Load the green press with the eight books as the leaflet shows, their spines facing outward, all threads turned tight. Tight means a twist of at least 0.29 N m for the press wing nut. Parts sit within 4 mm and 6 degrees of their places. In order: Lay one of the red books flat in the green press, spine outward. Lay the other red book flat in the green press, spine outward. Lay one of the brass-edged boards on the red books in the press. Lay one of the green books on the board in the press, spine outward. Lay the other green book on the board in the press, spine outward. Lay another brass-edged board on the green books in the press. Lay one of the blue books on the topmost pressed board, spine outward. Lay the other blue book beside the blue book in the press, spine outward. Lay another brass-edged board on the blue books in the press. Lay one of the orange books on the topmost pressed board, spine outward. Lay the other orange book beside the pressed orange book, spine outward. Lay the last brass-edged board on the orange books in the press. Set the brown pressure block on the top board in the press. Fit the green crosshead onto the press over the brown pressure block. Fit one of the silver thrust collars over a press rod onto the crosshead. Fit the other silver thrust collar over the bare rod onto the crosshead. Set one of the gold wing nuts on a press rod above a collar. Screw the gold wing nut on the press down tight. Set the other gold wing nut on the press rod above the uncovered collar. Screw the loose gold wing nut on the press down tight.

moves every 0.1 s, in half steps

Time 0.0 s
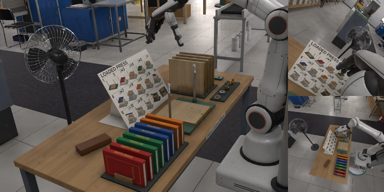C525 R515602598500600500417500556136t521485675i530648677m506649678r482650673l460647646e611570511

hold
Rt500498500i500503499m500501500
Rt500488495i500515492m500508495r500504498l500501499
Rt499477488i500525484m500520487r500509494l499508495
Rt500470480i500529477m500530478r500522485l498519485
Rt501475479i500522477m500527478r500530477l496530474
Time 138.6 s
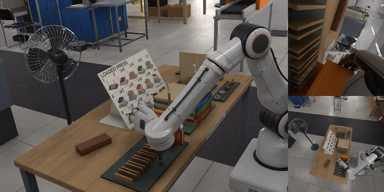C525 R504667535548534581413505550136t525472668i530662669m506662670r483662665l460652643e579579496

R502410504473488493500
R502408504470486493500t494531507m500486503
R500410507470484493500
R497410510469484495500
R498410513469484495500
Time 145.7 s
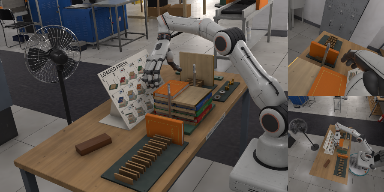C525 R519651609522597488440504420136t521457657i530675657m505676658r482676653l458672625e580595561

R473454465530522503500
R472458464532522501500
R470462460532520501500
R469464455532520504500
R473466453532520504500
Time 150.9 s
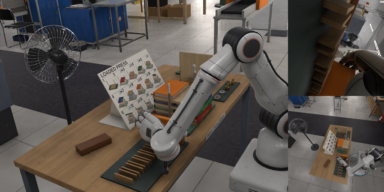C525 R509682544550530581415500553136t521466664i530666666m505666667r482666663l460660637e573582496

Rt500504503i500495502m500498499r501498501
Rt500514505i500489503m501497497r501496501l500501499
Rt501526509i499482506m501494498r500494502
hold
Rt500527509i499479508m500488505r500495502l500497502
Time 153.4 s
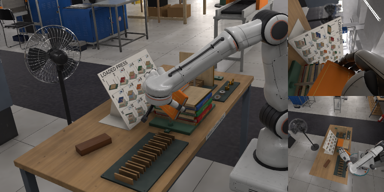C525 R514644546549565558446470579136t522472668i530662669m506662669r483662665l460653642e599571506

R529444521494520528500
R534448525494520528500
R540450530494520528500t496531508i500482506m501490503
R544458535494520528500
R548464540496522529500
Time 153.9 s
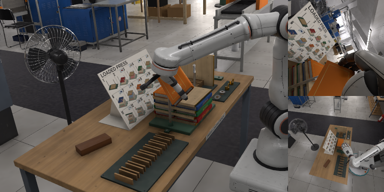C525 R523631553539581545471464589136t520470667i531661669m506662670r483662665l460653642e613570510

R550472544496522529500
R549480548494520528500t498530508i499483506m500490502r500491504
R551490552494520528500
R550498554494522528500r500490504
R547508557494522528500r500488504
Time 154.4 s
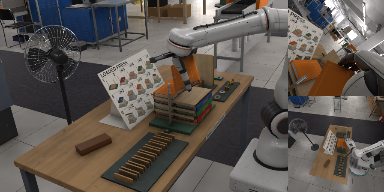C525 R534628564524591534497466594136t521470667i531661669m506662670r483662666l460653642e629571510

R543516556494522528500
R538526556494522528500
R536534556497522528500
R532542554497522528500
R529546551496522529500
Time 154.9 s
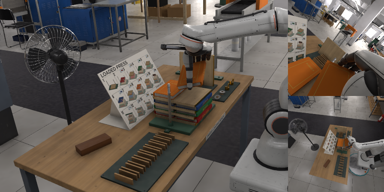C525 R544637580502597523528477593136t521470667i530661669m506662670r482662666l460653642e638572503

R526554546494522528500
R522560541495524526500
R516564532498524526500t499531508i499484505m500490502r501487504
R512564524498520526500
R508558513497514518500
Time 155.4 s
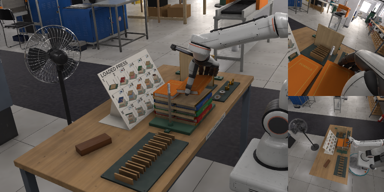C525 R548654590481596519551493586136t522471667i530661669m505662670r482661666l460653642e637573498

R504548505498510509500
R502526501
R501508498502500501500
hold
hold
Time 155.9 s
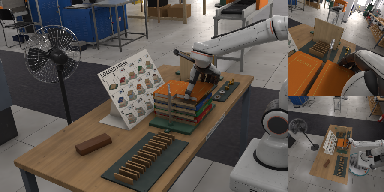C525 R549660591477595519554496584136t522471667i530662669m505662670r482661666l460653642e636573499

R500508503501500498500t497530508r501487505
R499516504
R499518502
R500514500t496530508r501485505
hold
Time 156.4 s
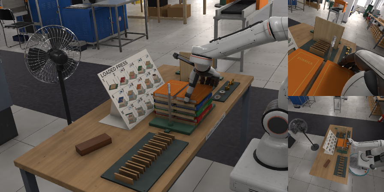C525 R548664591478596520554495584136t522470667i530661669m505661670r482661667l460653642e634572500

R502500501501500498500
hold
R500500500
R500502500t502526508i500489504m500493501r501490503
Rt497508503i500496501m500498500r500496502
Rt500499500i500501500m500501500r500501500
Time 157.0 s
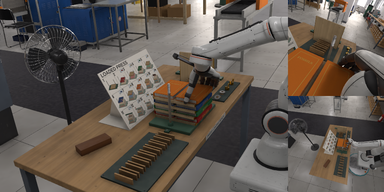C525 R548664591478596519554495584136t523470667i530662669m505662670r482662667l460653642e634572500

Rt500498499i500501499m500501499r500501499l500502499
Rt499498498i500501498m500502498r500501498l500503498
Rt502498498i500502498m500502498r500502498l500503498
Rt504495496i500506495m500506495r500507494l500507494
R502500501500500500500t497489493i500511491m500510491r501508492l499514488
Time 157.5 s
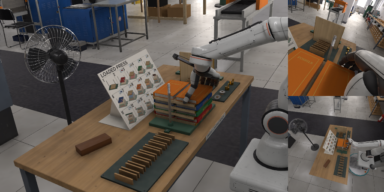C525 R548664591478596520554495584136t525465664i530666666m505666667r482665663l460657639e633572500

Rt496492492i500510491m500510491r500512489l499512489
Rt496497495r500508493
R500498500t500502499i500502498l498506494
Rt500501500
Rl498505495
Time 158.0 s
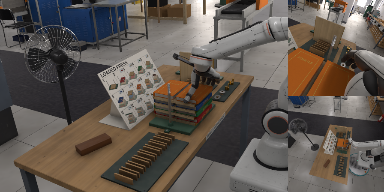C525 R548664591478596520554495584136t522458657i530675657m505676658r482677653l459670627e634572500

hold
hold
R502482494t500503505i500494505m501495505r500494505l502493507
R503464492t500511509i500489510m501489510r500488510l502488511
R507450510502500497500t500512508i500488510m500488510r500488510l502488511
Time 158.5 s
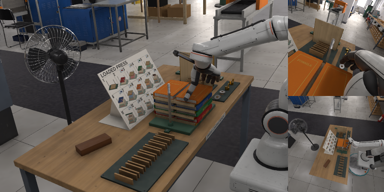C525 R549659591478596520554495584136t521464664i530668664m506668666r482668660l460662635e636572499

R517446535502500494500i500488510m500487510r500488509l500488509
R526444559504502491500t500504502i500487509m500488509r500488508l500489508
R533446577507502488500i500486508m500488507r500488508l500489508
R535450583508502486500t500501501i500485506m500487505r500488506l500490507
R537450585508502486500t500503502i500486504m500487503r500488503l500491506
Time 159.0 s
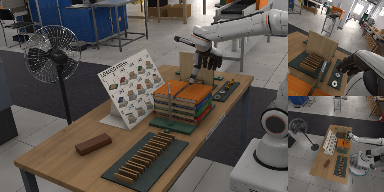C525 R556646607487596523554487583136t521471668i530649676m506651677r482652672l460647646e631572498

R535450583510504487500t500508505m500489501r500488501l500492504
R534450582511504486500t500510506i500491500m500489500r500488500l501491504
R533450584511502486500t500511506i500489500m500489500r500489500l500499501
R530452587510502487500t500512505i500489500m500488500r500489500
R523462589511500488500t500512503i500488500m500488500r500488500l500500501
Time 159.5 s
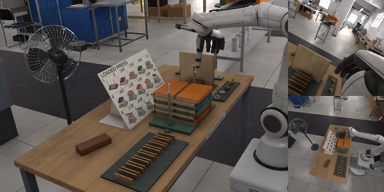C525 R566633630499596529553476581125t521485675i530631678m506632678r482632673l460639650e621570504

R517474595512500487500t500510501i500489500m500488500r500488500l500496502
R511490600512500487500t500510500i500489500m500488500r500488500l501492504
R504504602511500488500t500511500i500488500m500488500r500488500l500489504
R504514602512500491500t500512500i500488500m500488500r500488500l500491503
R504520602509500494500t500511500i500488500m500488500r500488500l500492502
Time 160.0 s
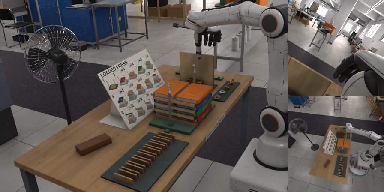C525 R570631660509593536550464579084t521505677i530610678m506610678r482611673l461626655e609570520

R504522602t500511500i500488500m500488500r500488500l500489500
R507522602t500511500i500487500m500488500r500488500l500488500
R509524599t500511500i500487500m500488500r500488500l500490499
R509526592t500512500i500494500m500494500r500495500l500489500
R506530566t500512500i500495500m500495500r500494500l500488500
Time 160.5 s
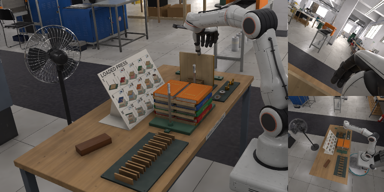C525 R572638686509593536550464579050t521523677i530593678m506594678r482595673l461608655e600576540

R503532540t500512500m500497500l500487500
R501520516t500513500m500497500l500488500
Rt500513500l500495500
Rt500504499i500497499m500498499l500497500
Rt501514496i500491497m500495498l500499500
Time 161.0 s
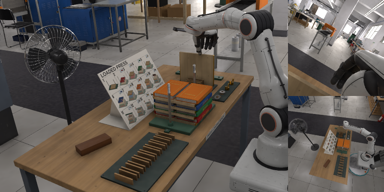C525 R572642690509592538549463579030t521538676i530589678m506590677r482591673l461595655e599578545

Rt500504500i501500500m499500500
Rt501511498i500497499m500499500
R501498496t501518495i499493498m500497499
Rt500498501i500502501m500501501
Rt499491503i500506502m500503501
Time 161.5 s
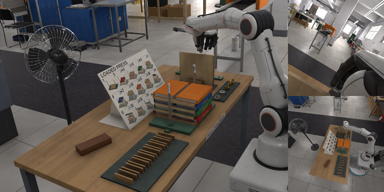C525 R572642690509592538549463578013t522552674i530585677m506588677r482591673l461595655e599578544

R500498497
hold
Ri500501500
R501508498
R501528498
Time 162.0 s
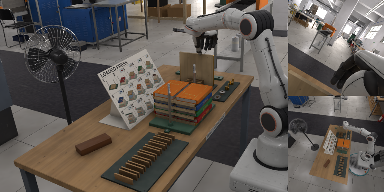C525 R572643689509592538549463579026t521543677i530590678m506591678r482591673l461595655e599578545

R501542498
R501544498
R501532498
R502516497
hold
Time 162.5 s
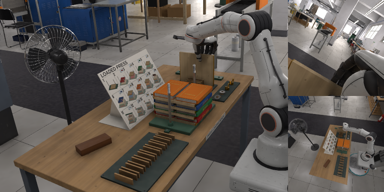C525 R572652690509592538549463578027t521543677i530590678m506591678r482591673l461595655e598579546

hold
hold
Rt500505500i500495500m500495500r500495500l500495500
hold
Rt500505500i500495500m500495500r500494500l500495500
Rt500505500i500495500m500495500r500494500l500495500
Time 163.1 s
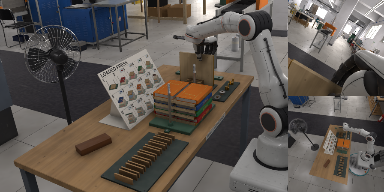C525 R572652689509592538549463578016t522548677i530585678m506586678r482586673l461589655e598579546

Rt500504500i500495500m500495500r500494500l500495500
Rt500505500i500494500m500495500r500494500l500495500
Rt500500499i500499500m500495500r500498500l500495500
Rm500494500r500500499l500501500
Rt501510497i500494498m500498499r500498499l500499500
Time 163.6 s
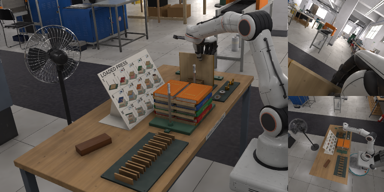C525 R572652689509592538549463579011t522548677i530582678m506579679r482581673l461585655e598579546

Rt502526492i499487495m500496497r500497499l501498500
Rt504539485i499480492m501493495r501496498l501498499
Rt504540483i499479492m501490495r501494498l501497499
hold
Ri498479491m500490495r501495498l500498499
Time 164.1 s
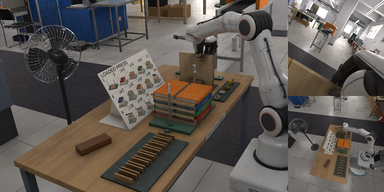C525 R572652689509592537549463579007t522552676i531580678m506580678r482580673l461584655e598579546

Rr501495498
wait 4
R502496501
hold
R501496498
hold
hold
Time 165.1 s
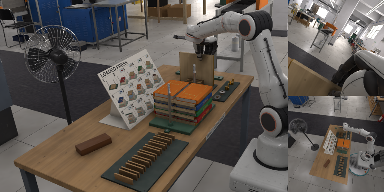C525 R572652690509592537549463579006t522552676i530580678m505580678r483580673l461584655e598579546

R503484500495502504500
R505470504486504509500
R508454506478504513500
R506448505473502517500
R506440502474500518500
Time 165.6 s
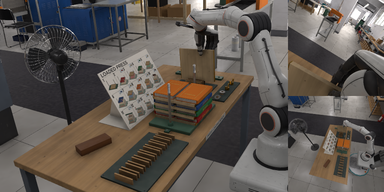C525 R572644690499598519553485583006t521552676i530579677m506579677r483579672l461583654e599581550

R506442499477500518500
R512430494481502519500
R522416484486502522500
R529408464485502527500
R534408448483502530500
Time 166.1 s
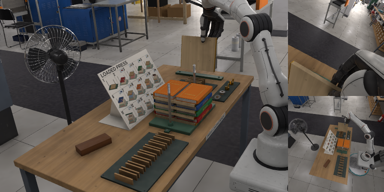C525 R576624685478598502555510583005t522552676i530579678m506578677r483577672l461582654e602583555

R531416434481502533500
R529422424481502533500
R523430418479500532500
R518438411477498531500
R509450407479498529500
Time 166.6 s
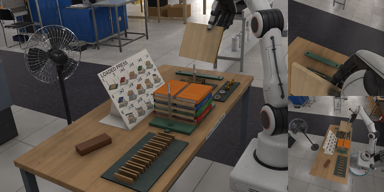C525 R580605663451586486548540578005t522552676i530579678m506578676r483577671l461582654e610579549

R498460404477496528500
R485474399475494527500m501493497
R472494400474494525500
R460516406475494521500
R454536414474492518500
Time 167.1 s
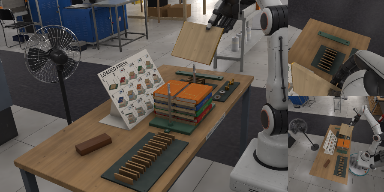C525 R572602637435568468533564570005t522552677i530579678m506578676r483577671l461582654e614573535

R449554420475492517500
R449566428477492515500
R453574433475492514500
R456580438474492511500
R461584441476494509500
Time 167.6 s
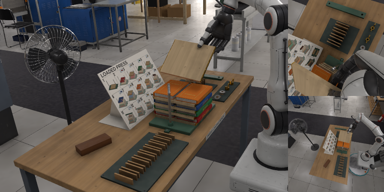C525 R559619618430551450519581556005t522552677i530579678m506578676r483577671l461582654e614571525

R468582446478496509500
R479572462484496508500
R491556481490498503500
R500532493
R501512496497500500500
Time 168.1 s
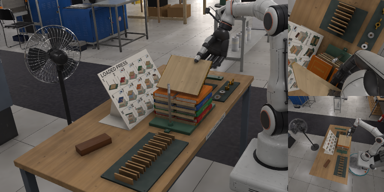C525 R555633611429543444514586548006t522551677i530579677m506578676r483576671l461582654e614571525

hold
Ri498480492m500494498r499499500
hold
hold
hold
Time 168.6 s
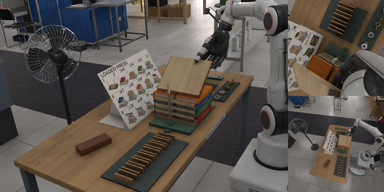C525 R555633611429543444514586548006t522552677i529580678m506578677r482576671l461582654e614571525

R500500497
hold
hold
hold
R503512502494502505500
R506526505487502508500
